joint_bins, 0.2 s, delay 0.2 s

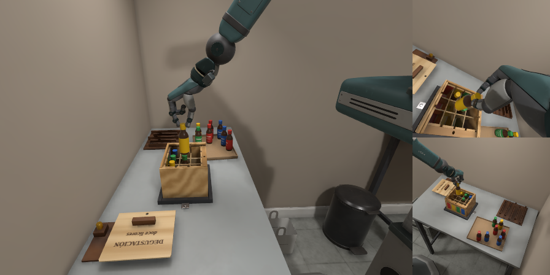R joints -70 43 101 -1 0, 251 581 1042, 0 0 -100, 33 94 0, 7, tips 15 30 124, 16 60 126, 6 44 70. Torso joints 810. Base. Camera -320 537 1254, 91 -5 -42, -6 -100 -1

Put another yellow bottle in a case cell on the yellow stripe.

128 128 128 128 128 0 128 128 128 128 128 128 128 128 128 128 128 128 128
